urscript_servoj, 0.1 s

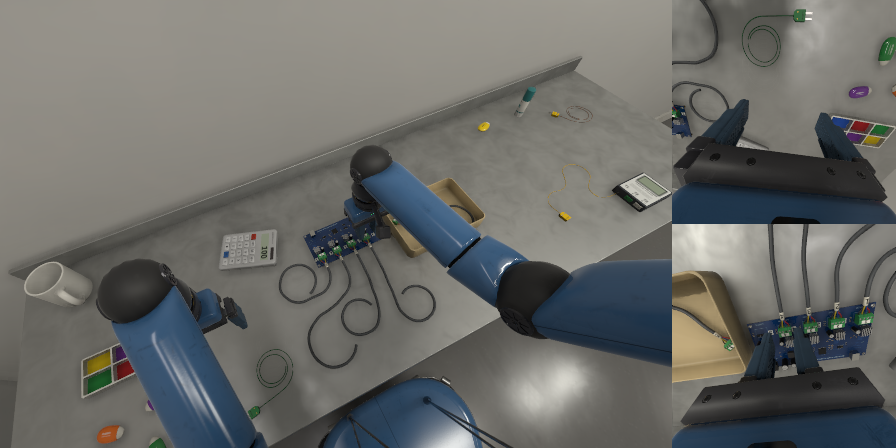R joints -12 21 74 0 -94 13, 552 -112 905, 0 0 -100, 0 100 0, 28. L joints 7 5 109 0 -114 -7, 451 262 983, 0 0 -100, 0 100 0, 94. Torso joints 802. Base. Camera 233 93 1532, 50 -20 -84, -44 -90 -5
servoj([-0.2174, 0.3616, 1.2883, -0.0017, -1.6451, 0.2209]) # right
rq_move(178) # right
servoj([0.1254, 0.0878, 1.9105, 0.0005, -1.9977, -0.1244]) # left
rq_move(0) # left
set_torso([0.802])
set_base([0.000, 0.000, 0.0000])

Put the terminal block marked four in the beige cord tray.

servoj([-0.2175, 0.3620, 1.2767, -0.0003, -1.6328, 0.2194]) # right
set_base([0.000, 0.000, 0.0004])
